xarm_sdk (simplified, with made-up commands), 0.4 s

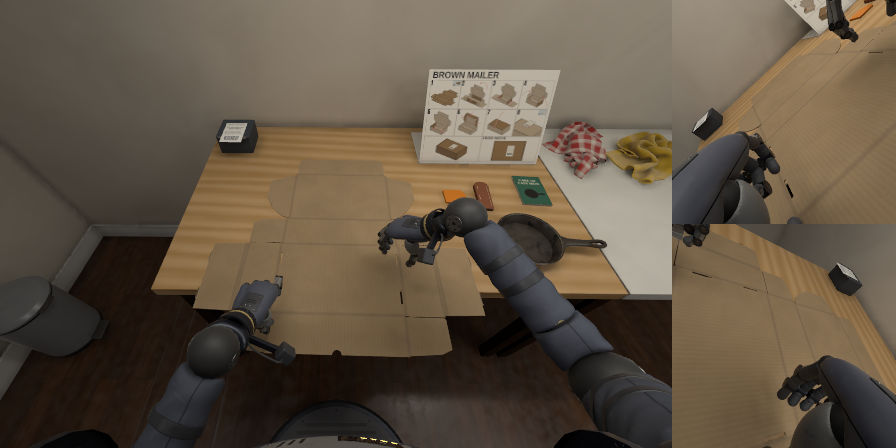R 500 -149 862, -5 -3 -100, 63 78 -5, 51, tips 15 13 125, 21 78 125, 4 79 125, -12 80 122, -27 82 109. L 374 138 842, 20 -4 -98, -96 21 -20, 30, tips 16 -16 113, 16 -77 108, 6 -44 74, -10 -40 66, -21 -39 59. Base. Head 0 52. Camera 124 0 1464, 62 0 -79, 0 -100 0
right.set_servo_cartesian([499.6, -149.4, 862.4, -177.0, -1.2, 140.9])
right.set_gripper_position(448)
right.move_thumb(15.2, 12.7, 124.5)
right.move_index(20.9, 77.8, 125.5)
right.move_middle(4.1, 78.9, 125.5)
right.move_ring(-12.4, 80.4, 121.7)
right.move_little(-27.0, 81.8, 109.3)
left.set_servo_cartesian([374.0, 137.6, 841.7, -168.3, 0.4, -102.2])
left.set_gripper_position(265)
left.move_thumb(16.5, -15.6, 112.6)
left.move_index(15.9, -77.4, 108.2)
left.move_middle(6.0, -43.6, 74.4)
left.move_ring(-9.6, -40.0, 66.2)
left.move_little(-21.2, -39.3, 59.5)
base.move(0.0, 0.0, 0.0)
head.move(0.0, 51.9)

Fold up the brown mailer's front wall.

right.set_servo_cartesian([487.6, -88.4, 859.4, -179.7, 0.0, 165.0])
right.set_gripper_position(439)
right.move_thumb(15.2, 14.6, 124.5)
right.move_index(20.9, 79.5, 125.5)
right.move_middle(4.1, 79.7, 125.5)
right.move_ring(-12.5, 80.0, 121.7)
right.move_little(-27.0, 81.7, 109.3)
left.set_servo_cartesian([332.1, 86.3, 821.1, -161.2, -0.1, -106.7])
left.set_gripper_position(219)
left.move_thumb(14.9, -16.2, 111.3)
left.move_index(16.3, -73.6, 106.3)
left.move_middle(6.0, -43.6, 73.4)
left.move_ring(-10.2, -40.0, 65.3)
left.move_little(-21.3, -38.7, 58.7)
head.move(-0.1, 51.9)
